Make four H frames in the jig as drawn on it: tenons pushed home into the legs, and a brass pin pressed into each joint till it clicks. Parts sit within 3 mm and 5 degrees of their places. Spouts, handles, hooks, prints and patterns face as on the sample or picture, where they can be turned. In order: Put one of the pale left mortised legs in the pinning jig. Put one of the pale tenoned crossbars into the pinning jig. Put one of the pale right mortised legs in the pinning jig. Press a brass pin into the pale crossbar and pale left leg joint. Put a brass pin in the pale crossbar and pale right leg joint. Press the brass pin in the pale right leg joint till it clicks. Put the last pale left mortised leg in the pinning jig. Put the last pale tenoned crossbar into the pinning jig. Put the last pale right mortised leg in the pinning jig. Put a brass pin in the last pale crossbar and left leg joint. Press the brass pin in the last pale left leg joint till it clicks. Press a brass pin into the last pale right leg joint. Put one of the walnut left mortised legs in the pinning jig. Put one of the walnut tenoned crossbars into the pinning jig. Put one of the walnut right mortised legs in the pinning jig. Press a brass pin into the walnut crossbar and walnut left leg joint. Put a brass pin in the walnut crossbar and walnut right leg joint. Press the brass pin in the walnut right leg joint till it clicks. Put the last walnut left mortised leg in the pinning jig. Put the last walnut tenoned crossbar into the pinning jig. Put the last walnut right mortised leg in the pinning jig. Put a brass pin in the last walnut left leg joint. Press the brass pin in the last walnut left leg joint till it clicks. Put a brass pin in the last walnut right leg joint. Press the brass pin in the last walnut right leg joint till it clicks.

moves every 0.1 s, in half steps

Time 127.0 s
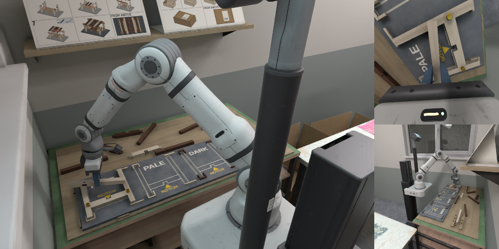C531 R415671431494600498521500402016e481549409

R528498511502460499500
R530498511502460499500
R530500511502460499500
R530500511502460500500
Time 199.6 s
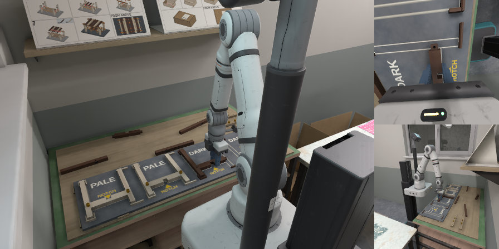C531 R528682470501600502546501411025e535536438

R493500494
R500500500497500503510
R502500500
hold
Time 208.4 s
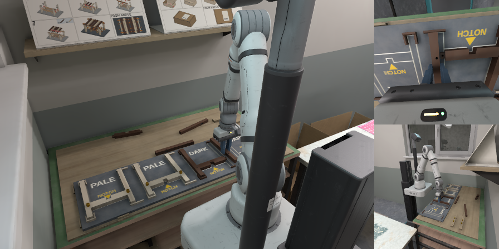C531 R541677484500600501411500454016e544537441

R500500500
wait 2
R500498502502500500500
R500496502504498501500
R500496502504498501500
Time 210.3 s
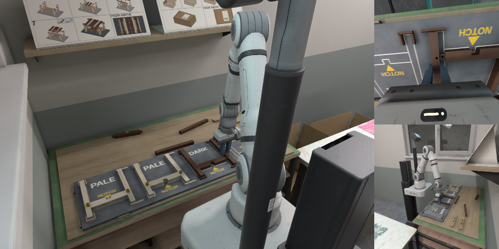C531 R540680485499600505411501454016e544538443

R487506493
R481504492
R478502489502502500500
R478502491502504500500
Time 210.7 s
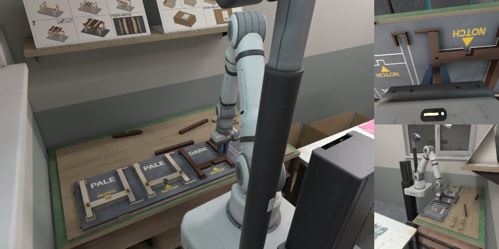C531 R537681483500600504411502454016e541538443

R481502492501504502500
R480502489
hold
R487502493
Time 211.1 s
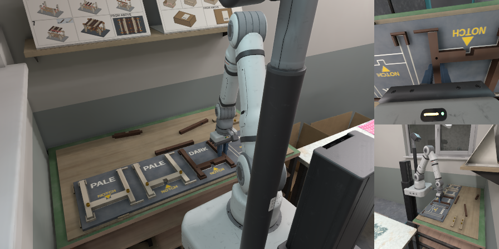C531 R537681483500600505411503455016e541538442

R495502497499500504510
R497502497
R497502497500500502500
hold
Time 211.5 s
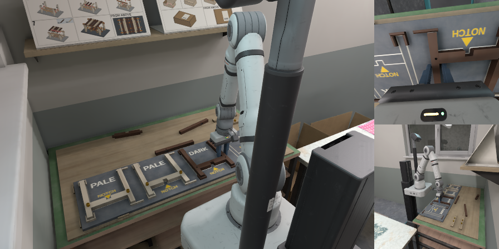C531 R537681483499600505411502454026e541538443

hold
hold
hold
hold
R500484502
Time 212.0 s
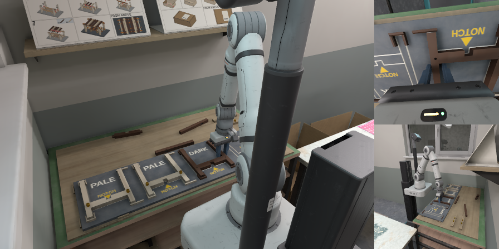C531 R537681483499600505411501454026e541538443

R501468504
R505458522
R512462544498500500497
R519476576
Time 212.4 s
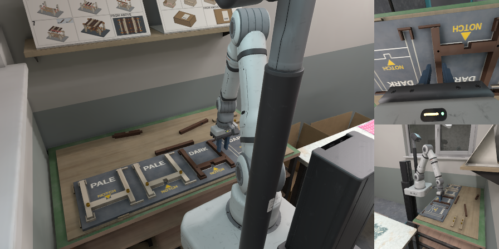C531 R538674487499600505411501454025e543535439

R524490598
R528500611
R529500614498500500500
R529500614
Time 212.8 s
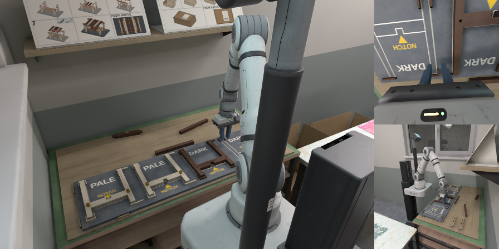C531 R542673505499600504411501454023e545542449

R529500614
R529500614500498500500
R529500614498498500500
R529502614
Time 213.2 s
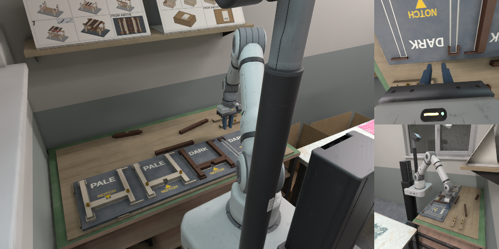C531 R549672531499600502411500454023e549554461

R528504611
R526506600500500498500
R521508585
R513512558
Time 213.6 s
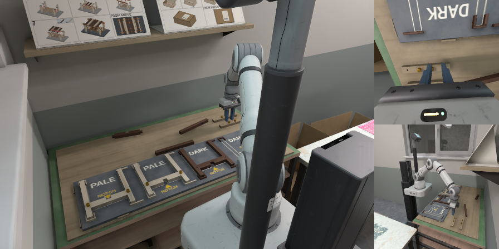C531 R554674552500600500411500454023e551568472

R508512535
hold
R501502504
hold
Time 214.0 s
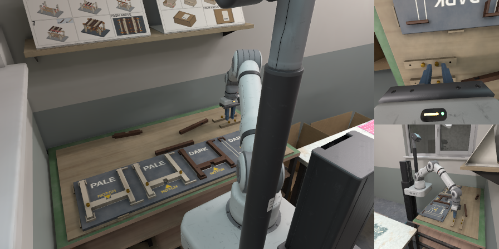C531 R555675556500600501411501454023e552573474

hold
hold
R500510500
R500518500
R500524500
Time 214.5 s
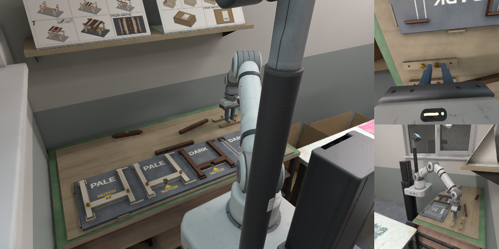C531 R555678557500600501411501454023e552574475

R500522500500500500476
R498516500
R500508500
hold
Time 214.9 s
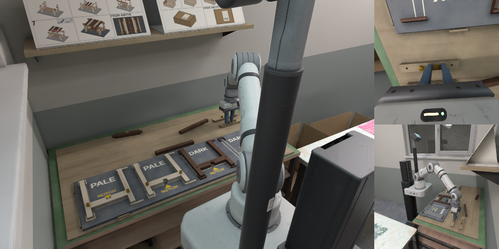C531 R555681557500600501411501454023e551576476

hold
hold
hold
hold
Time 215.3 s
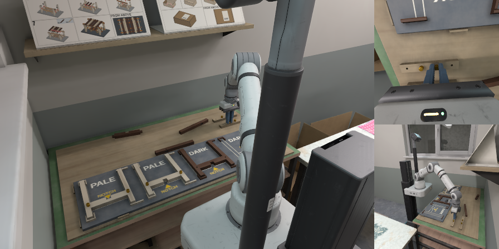C531 R555681557500600501411501454010e552576476

hold
R498480500
R497458495
R490440479
R483442459
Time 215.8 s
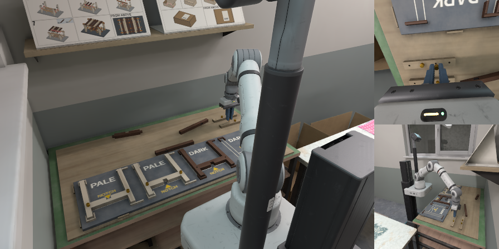C531 R555674555500600501411501454010e551571473

R468460435
R457482412
R451496400
R450498398
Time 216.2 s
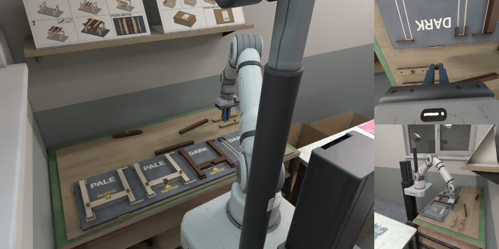C531 R547669539500600502411501454010e547556463

R450498398
R450498398
R452500397
R452500397
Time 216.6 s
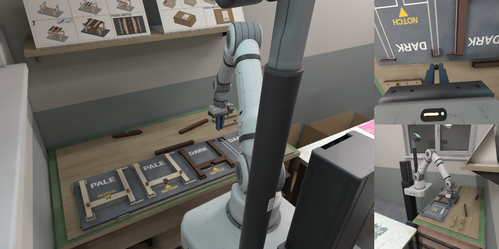C531 R536669518500600502411501454010e542545452

R452500398
R450498398
R450500398
R452500398
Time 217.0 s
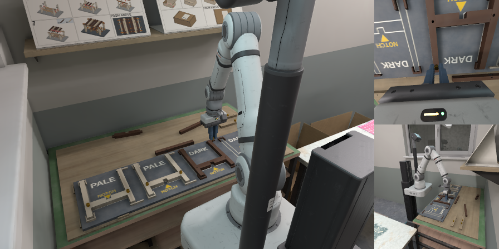C531 R526669497500600502411501454010e537537441

R452500398
R450498398
R450500398
R453502401
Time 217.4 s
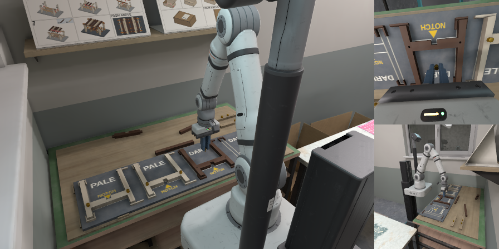C531 R516669477500600502411501454010e532532430

R457506412
R464510426
R475512449
R486512470
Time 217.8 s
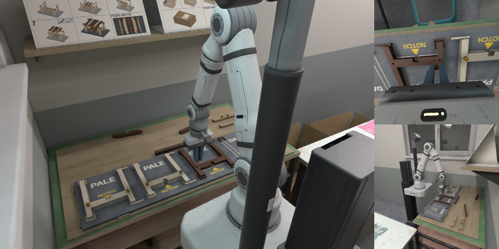C531 R509671461500600501412501453010e528530424

R494508488
R497504497
hold
hold
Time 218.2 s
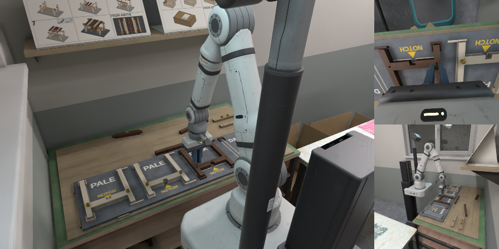C531 R508672460500600501411500453010e527530424

hold
R500508502
R500516502
R500518500
R500514500
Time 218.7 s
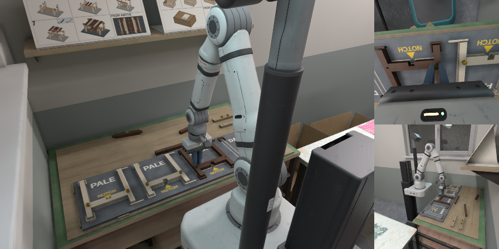C531 R508675460500600501411500453010e526532426

R500512498
R500516500
R500522500498500500500
R500524500
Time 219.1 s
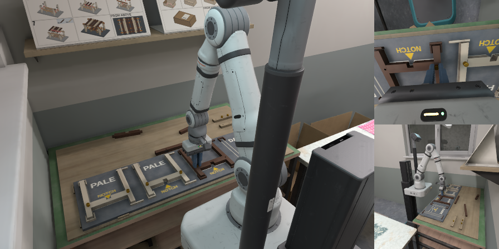C531 R508677460500600501411500453010e525533428

R500524500
hold
R500514500
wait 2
R500508500
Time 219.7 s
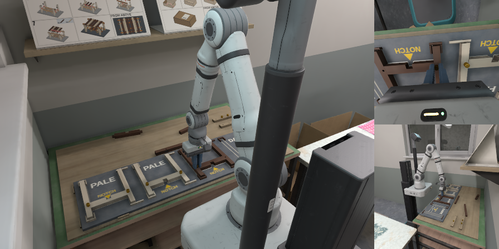C531 R508678460500600501412500453010e524534430

R500500500500502500510
R500500500500502500508
R500500500500500500500
hold
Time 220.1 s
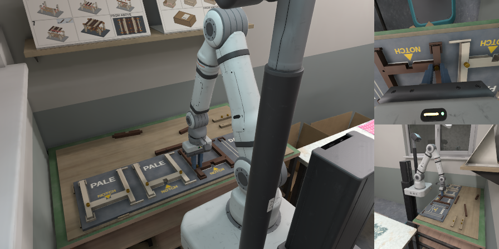C531 R508678460500600501411500454018e524534429

hold
hold
R500498500
R500488500
R501478502
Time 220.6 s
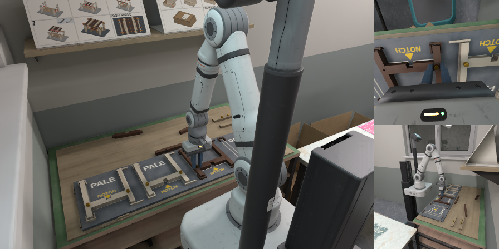C531 R508677460500600500411500454018e525533429

R510474517
R522478536500500500505
R535488563
R547496583
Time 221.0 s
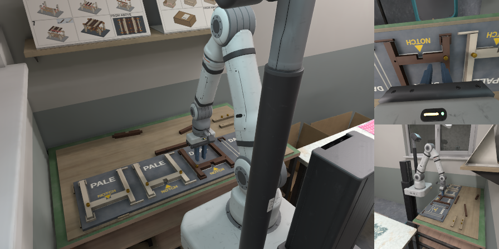C531 R512673467500600501411500454020e529532428

R552500594
R554500597
R554500597
R554500597
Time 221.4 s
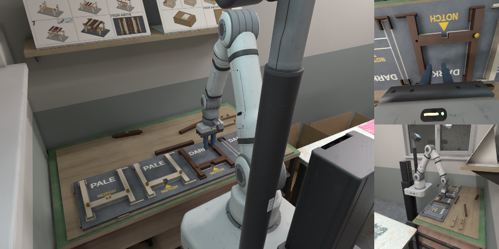C531 R524673489500600500411500454023e535536438

R554500597
R554500597
R554500597
R554500597
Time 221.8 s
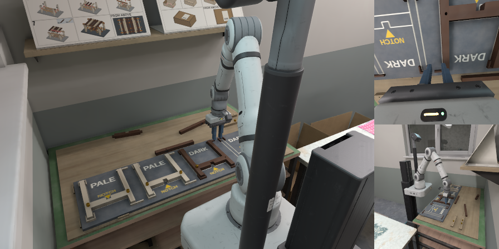C531 R535673508500600500411500454023e540542448

R554500597
R554500595
R554500597
R554500597
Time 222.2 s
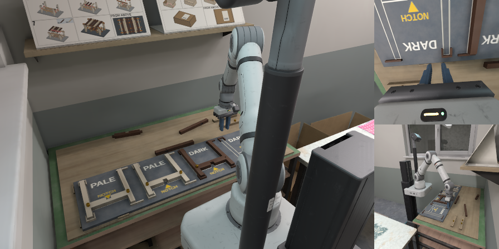C531 R546672528500600500411500454023e546551458

R554500597
R554500595
R552500596
R550502594
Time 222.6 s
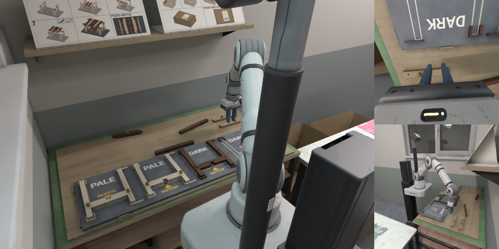C531 R557672547500600500411500454023e552563468

R546506585
R541510571
R528512548
R516512528
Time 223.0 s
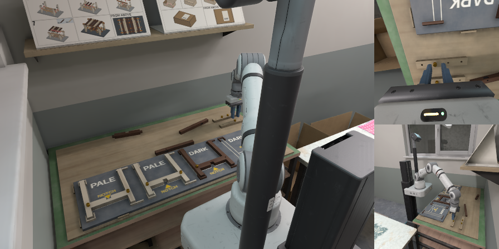C531 R564674560500600500411500454023e556576476

R506508512
hold
hold
hold
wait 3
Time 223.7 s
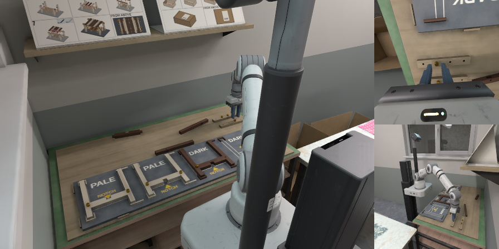C531 R564675561500600501411500454023e556578477

R500510500
R500520500
R500524500
R500522500500500500477
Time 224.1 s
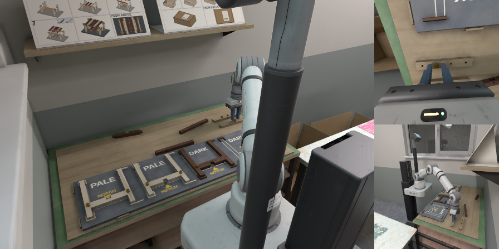C531 R564679561500600500411500454023e556580478

R500514498
R500508500
hold
hold
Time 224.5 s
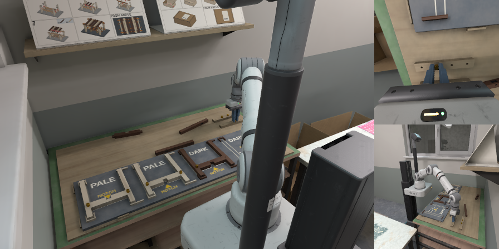C531 R564680561500600501411500454010e556581478

hold
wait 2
R500482498
R499460496
R495442478
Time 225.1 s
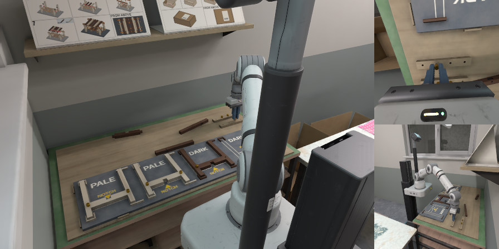C531 R564675561500600501411501454010e556579477

R488442456
R478458425
R472480401
R468496388
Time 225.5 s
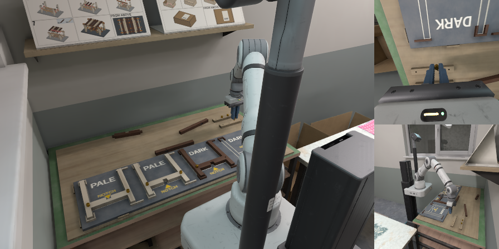C531 R560669547500600501411501454010e554563468

R469498386
R467500386
R467500386
R467500386
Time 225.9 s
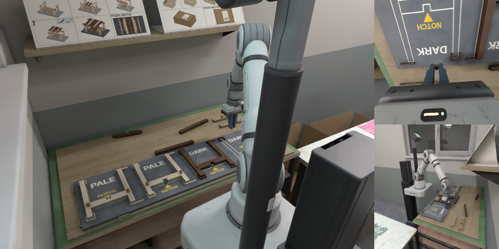C531 R554669524500600501411501454010e551548455

R469498386
R467498386
R469500386
R467502388
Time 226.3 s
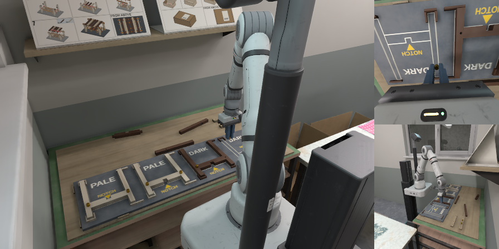C531 R546669498500600501411501454010e547538443

R468502390
R472504399
R477510415
R484512443
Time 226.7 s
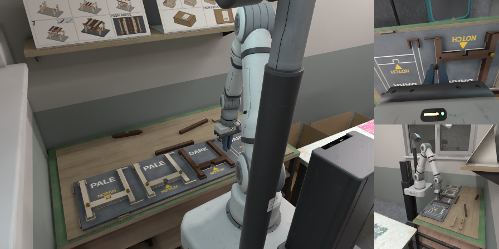C531 R541671479500600501411501454010e544532433

R491512467
R497508487
hold
hold
hold
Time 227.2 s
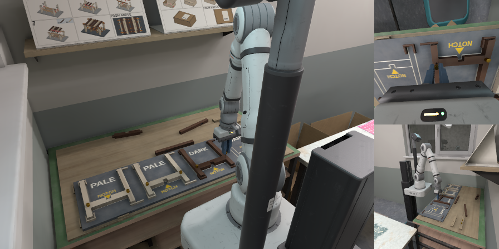C531 R540672476500600501411500454010e544532432

R500500500
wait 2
R500508502
R500514502
R500516502
R500512500
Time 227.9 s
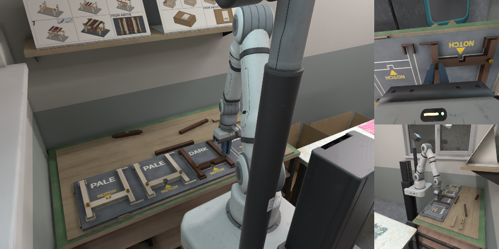C531 R540674477500600500411500454010e543533435

R500512498
R500516500
R500522500
R500524500
